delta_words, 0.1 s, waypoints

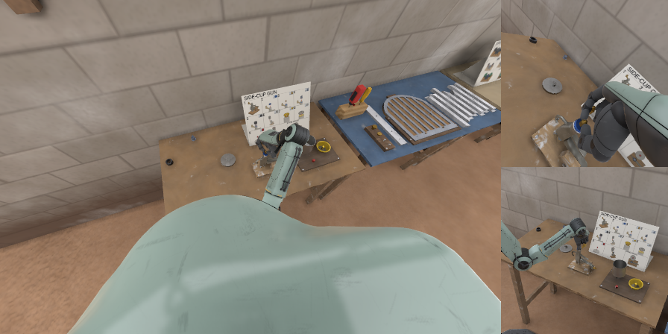R 80 701 489, 0 100 0, -60 0 80, 0, tips 18 41 129, 29 66 131, 8 54 85, -14 50 76. Base. Camera 863, 0 87 49, 100 0 0

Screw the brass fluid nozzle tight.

R near 1 tipaway 0t508509495i498491495m500500500r500500499 B500500500
